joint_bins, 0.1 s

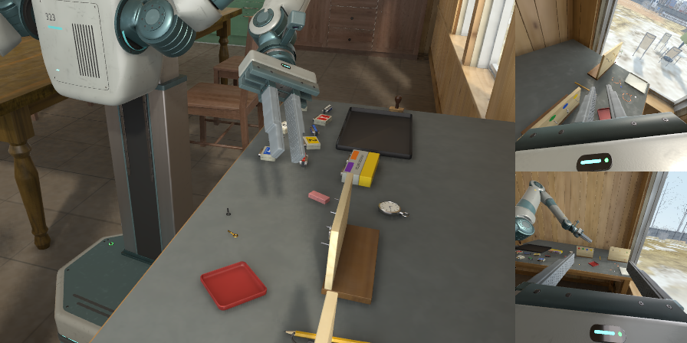R joints 56 18 -18 95 -67 80 -37, 595 -9 341, -17 98 -7, 99 17 0, 128. L joints 32 138 -66 141 5 -32 -32, 370 665 227, 74 44 -51, 65 -66 37, 26. Torso joints 608. Camera 950 884 510, -81 -37 -46, -43 90 2

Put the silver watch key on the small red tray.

128 128 128 128 128 128 128 255 115 126 137 127 144 116 128 51 128
